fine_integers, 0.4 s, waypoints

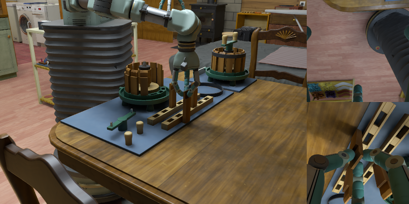R 574 -491 831, 2 -1 -100, -87 48 -2, 13, tips 0 -14 147, 12 8 147, -12 7 147. L 413 197 1044, 0 0 -100, 0 -100 0, 142, tips 0 82 147, 71 -41 147, -71 -41 147. Base. Camera 664 -1477 1186, -19 91 -37, 98 20 -1
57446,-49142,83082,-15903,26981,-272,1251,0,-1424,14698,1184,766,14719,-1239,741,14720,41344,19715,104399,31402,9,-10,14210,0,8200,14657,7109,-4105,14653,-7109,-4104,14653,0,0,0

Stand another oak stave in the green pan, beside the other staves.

57450,-49147,83081,-15904,26983,-273,465,0,-1036,14491,304,154,14481,-659,444,14475,41361,19726,104392,31408,9,-30,14210,0,8202,14656,7109,-4105,14653,-7109,-4104,14653,-1,2,-3
